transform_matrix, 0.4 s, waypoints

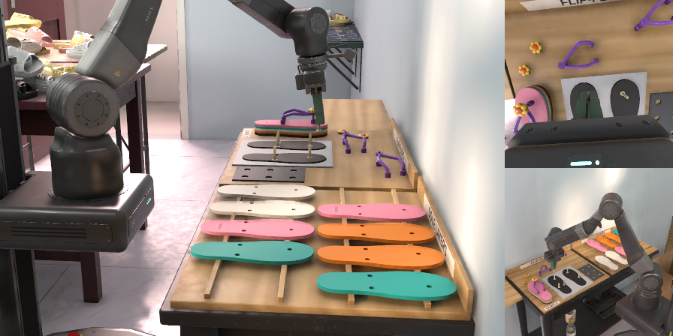R 541 274 88, 14 0 -99, 0 -100 0, 4. Base. Camera 531 -1320 459, -9 95 -30, 100 9 -1
matrix: 0.990 -0.004 0.141 0.541 -0.005 -1.000 0.001 0.274 0.141 -0.002 -0.990 0.088; gripper: 0.004
base: 0.000 0.000 0.000

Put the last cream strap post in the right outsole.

matrix: 0.990 -0.005 0.138 0.465 -0.005 -1.000 -0.001 0.217 0.138 0.000 -0.990 0.077; gripper: 0.000
